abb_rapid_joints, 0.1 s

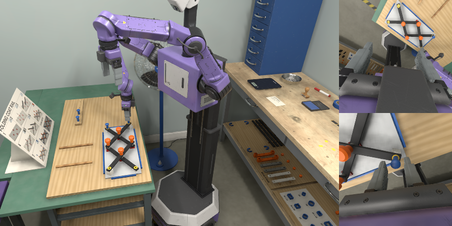R joints 131 47 27 140 69 59 102, 319 -202 109, 0 0 -100, -61 -79 0, 36. L joints 152 -2 32 56 29 -122 70, 522 75 528, 0 0 -100, 0 -100 0, 94. Torso joints 821. Base. Camera 948 993 1001, -52 -66 -54, -79 61 2
T_ROB_R: MoveAbsJ [131.1,46.9,26.8,140.4,69.0,59.0,102.1], vmax, fine, tool0;
T_ROB_R: g_MoveTo 36.4;
T_ROB_L: MoveAbsJ [151.9,-1.8,32.1,56.2,28.8,-122.0,69.7], vmax, fine, tool0;
T_ROB_L: g_MoveTo 94.0;
Set_torso [821.1];
Set_base [0.0,0.0,0.0];

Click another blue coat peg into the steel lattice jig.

T_ROB_R: MoveAbsJ [139.6,52.1,22.5,139.8,74.3,62.6,90.9], vmax, fine, tool0;
T_ROB_L: MoveAbsJ [151.8,-2.0,32.1,56.0,28.9,-122.1,69.8], vmax, fine, tool0;
